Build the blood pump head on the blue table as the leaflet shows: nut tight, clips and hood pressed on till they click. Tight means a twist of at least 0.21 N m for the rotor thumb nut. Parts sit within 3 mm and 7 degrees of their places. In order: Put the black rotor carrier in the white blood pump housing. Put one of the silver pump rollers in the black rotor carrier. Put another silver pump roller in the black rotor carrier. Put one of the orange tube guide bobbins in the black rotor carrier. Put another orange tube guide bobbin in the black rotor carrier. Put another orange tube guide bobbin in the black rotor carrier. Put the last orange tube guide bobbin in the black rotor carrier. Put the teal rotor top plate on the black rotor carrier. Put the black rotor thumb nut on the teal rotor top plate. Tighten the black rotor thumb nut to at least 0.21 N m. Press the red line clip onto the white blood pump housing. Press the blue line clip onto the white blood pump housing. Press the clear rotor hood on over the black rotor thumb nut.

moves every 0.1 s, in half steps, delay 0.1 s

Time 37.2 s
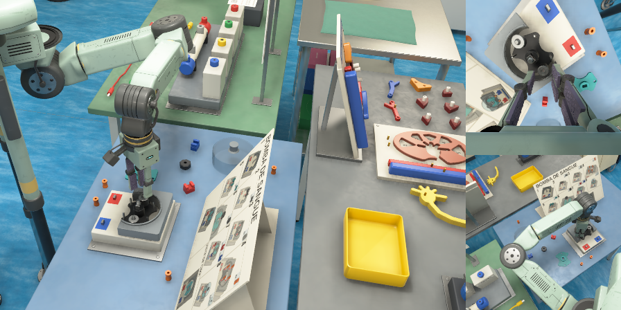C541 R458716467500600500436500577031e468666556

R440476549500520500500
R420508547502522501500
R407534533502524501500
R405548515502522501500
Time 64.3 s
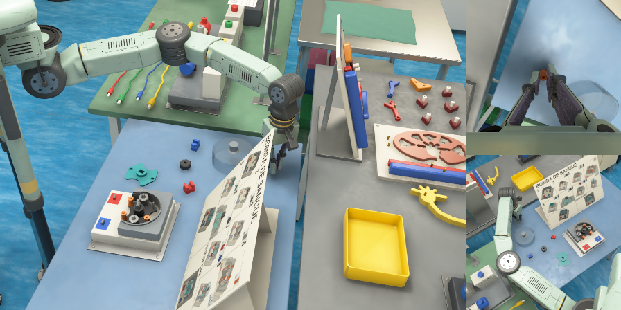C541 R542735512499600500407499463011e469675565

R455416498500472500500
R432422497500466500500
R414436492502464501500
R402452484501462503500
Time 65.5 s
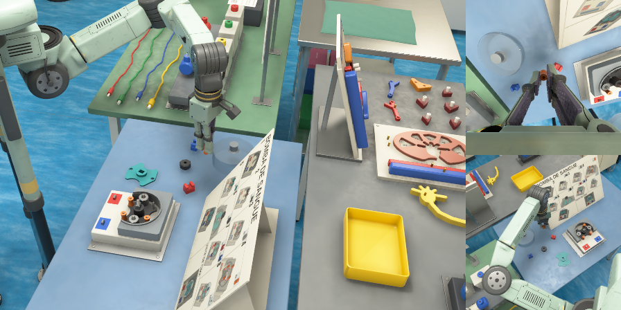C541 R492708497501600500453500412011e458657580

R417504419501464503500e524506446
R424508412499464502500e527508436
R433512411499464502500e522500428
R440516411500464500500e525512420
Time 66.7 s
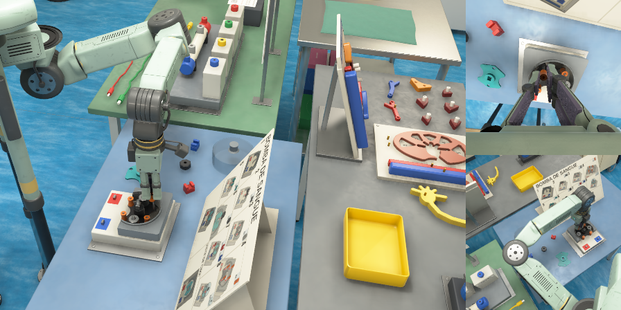C541 R464717463500600500502500400011e467661553

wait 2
R504502501
R507504500
R504508501
R502510501
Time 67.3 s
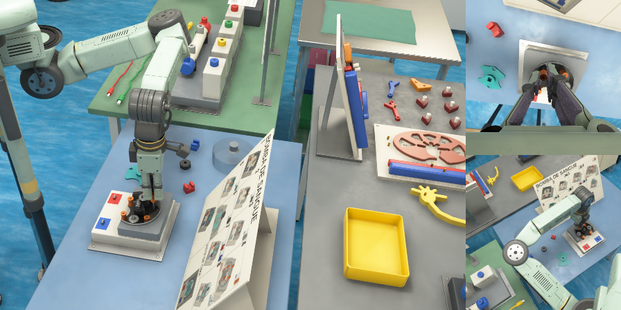C541 R465717463500600500502500400011e467661553

R500514500
R500516500
R500518500
R500518500
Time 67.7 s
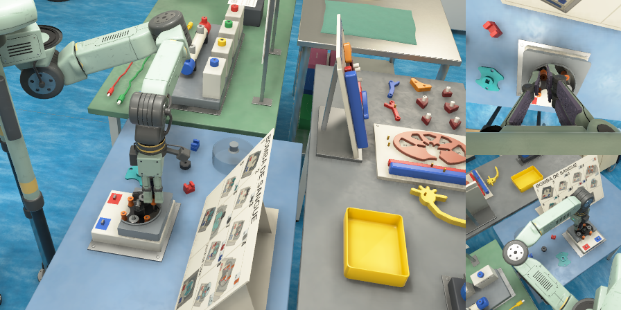C541 R465720463500600500502500400011e467662553

R500512500
hold
hold
hold
R500500500500500500510
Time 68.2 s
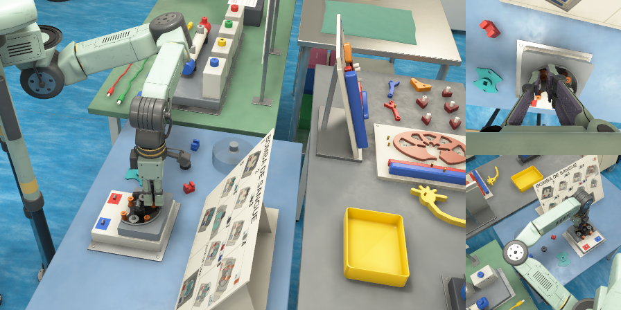C541 R465722463500600500502500400011e468663553

R500500500500500500508
hold
hold
R501488503
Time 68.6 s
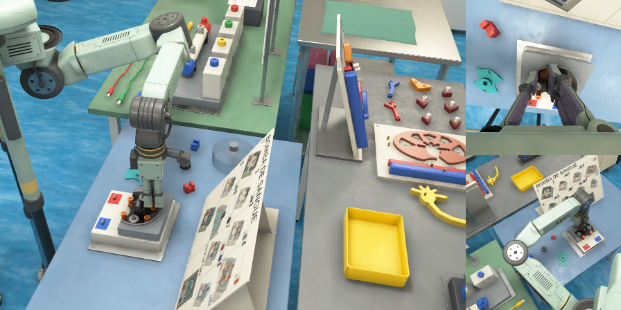C541 R465722463500600500502500400020e468663553

R501468506
R504458529
R507470565
R502490596
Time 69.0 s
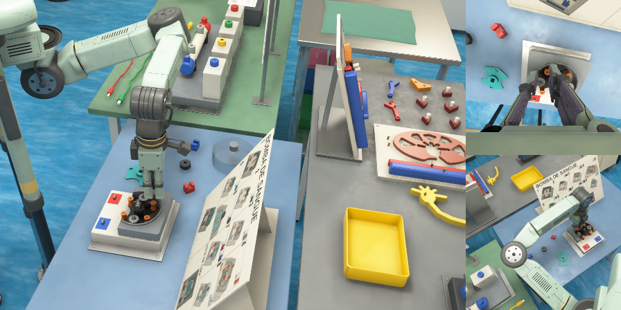C541 R466716467500600500502500400020e466661556

R491508610e474512608
R475522611e469520610
R459532606e463522603
R446542597e460524594
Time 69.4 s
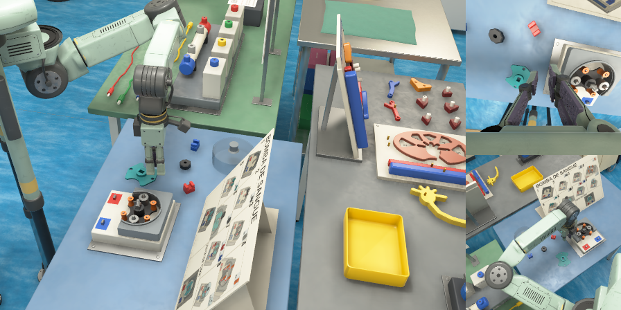C541 R463718489500600499502499400020e461662576

R439548582
R446552562502502501500
R465548534
R482538512
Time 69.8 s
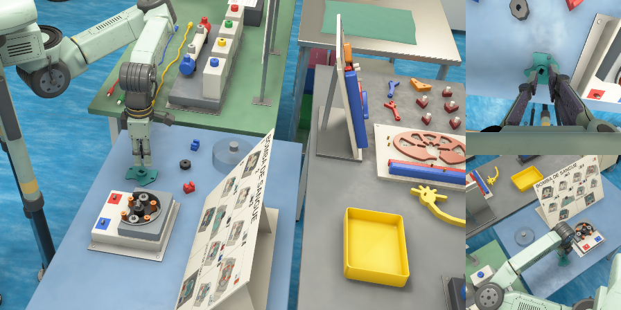C541 R452728504501600499502499400020e453667594

R495522504
hold
hold
hold
hold
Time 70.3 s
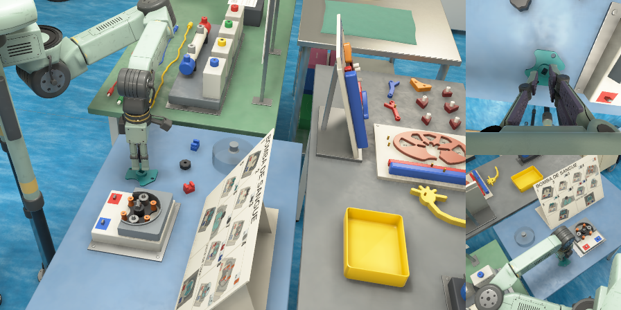C541 R451732505500600500502500400020e453669595

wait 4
R499508497500498500518
R501514496
R499518494
R499520497
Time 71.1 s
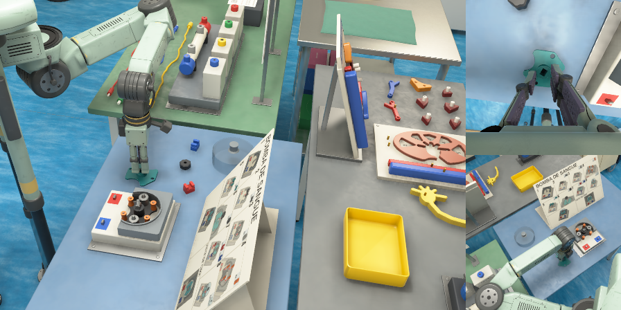C541 R451733504500600500502500400031e454669595

R498524499
R500526500
R500516500
hold
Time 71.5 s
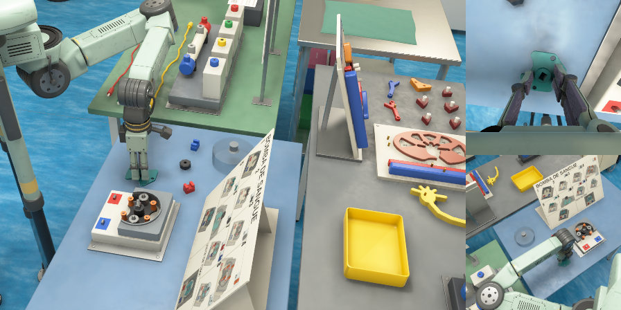C541 R451738504500600500502500400038e454671594

R500500500
hold
R500500500500500500462
hold
hold
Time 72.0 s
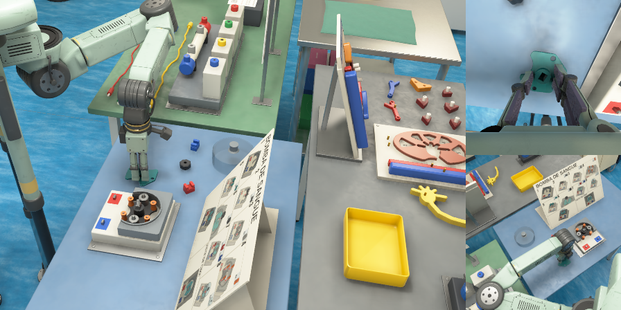C541 R451738504500600500502500400037e455671594

hold
hold
hold
hold
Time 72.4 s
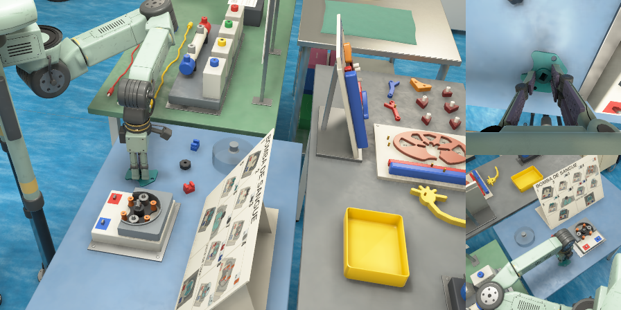C541 R450738504500600500502500400028e455671594

hold
R501498498
R501486498
R501472498500504500500
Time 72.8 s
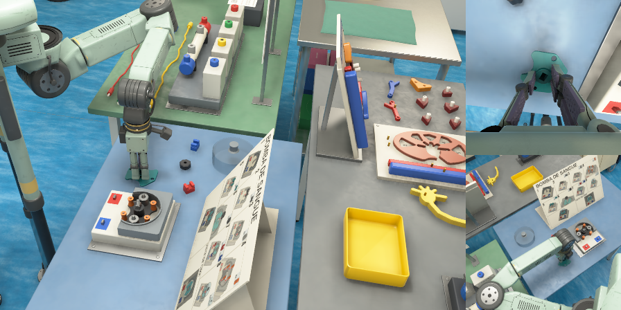C541 R451738504500600500502500400028e455671594

R499458497500514500500
R501452491500524500500
R504448481500534500500e511492481
R503448471500536500500e519494469
